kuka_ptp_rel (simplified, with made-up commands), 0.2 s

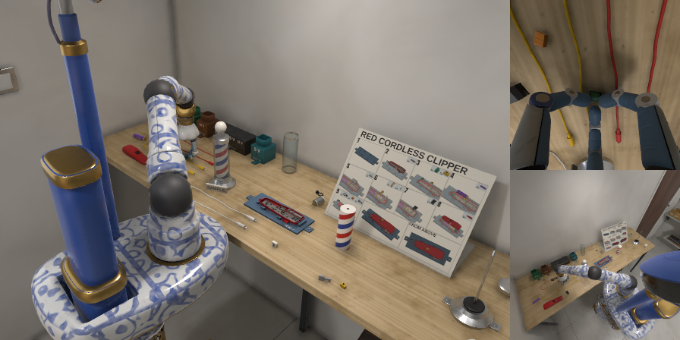R joints -65 57 -21 64 21 62 74, 407 485 11, -1 0 -100, 86 -52 -1, 11, tips 0 -16 132, 12 8 132, -9 5 130. Torso joints 534. Base. Camera -380 -848 872, 56 65 -52, 77 -64 1

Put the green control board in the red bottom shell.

PTP_REL {A1 -0.62, A2 -2.91, A3 -0.36, A4 1.51, A5 -0.65, A6 1.38, A7 0.26}
GRIP(0.0)
